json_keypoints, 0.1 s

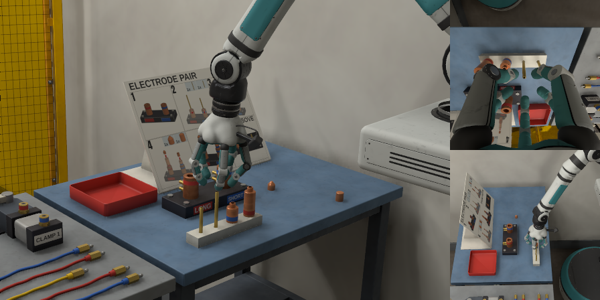R 537 177 140, 8 3 -100, 84 54 9, 48, tips 0 -32 146, 30 -10 147, 19 26 147, -19 26 146, -30 -10 147. Camera -514 1296 714, 64 -70 -31, -73 -69 3
{"arm": {"points": [526.7, 173.3, 259.9, 508.6, 158.7, 137.4, 565.2, 195.4, 143.3], "thumb": [0.0, -31.5, 146.5], "index": [30.2, -9.8, 146.8], "middle": [18.7, 25.8, 146.7], "ring": [-19.1, 25.9, 146.5], "little": [-30.3, -9.8, 146.7]}}

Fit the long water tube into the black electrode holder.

{"arm": {"points": [535.7, 175.9, 236.1, 513.9, 161.7, 115.8, 559.6, 191.3, 116.4], "thumb": [0.0, -29.5, 146.5], "index": [28.2, -8.8, 146.8], "middle": [17.7, 23.8, 146.7], "ring": [-18.1, 24.9, 146.5], "little": [-28.3, -8.8, 146.8]}}
